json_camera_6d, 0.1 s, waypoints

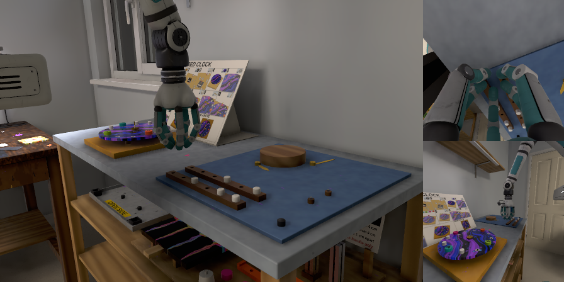R -84 3 889, 4 97 25, 77 13 -62, 25, tips 0 -20 147, 20 -6 147, 12 17 147, -12 17 147, -19 -7 147. Base. Camera 295, -4 -97 -24
{"arm": {"position": [-0.084, 0.003, 0.889], "rotation": [0.636, -0.220, 0.740, 0.771, 0.132, -0.623], "gripper": 0.025, "thumb": [0.000, -0.020, 0.147], "index": [0.020, -0.006, 0.147], "middle": [0.012, 0.017, 0.147], "ring": [-0.012, 0.017, 0.147], "little": [-0.019, -0.007, 0.147]}, "base": [0.000, 0.000, 0.000]}

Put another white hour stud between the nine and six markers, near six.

{"arm": {"position": [-0.073, 0.011, 0.858], "rotation": [0.637, -0.212, 0.741, 0.770, 0.121, -0.627], "gripper": 0.025, "thumb": [0.000, -0.020, 0.146], "index": [0.020, -0.006, 0.147], "middle": [0.012, 0.017, 0.147], "ring": [-0.012, 0.016, 0.147], "little": [-0.020, -0.006, 0.147]}, "base": [0.001, 0.000, 0.000]}
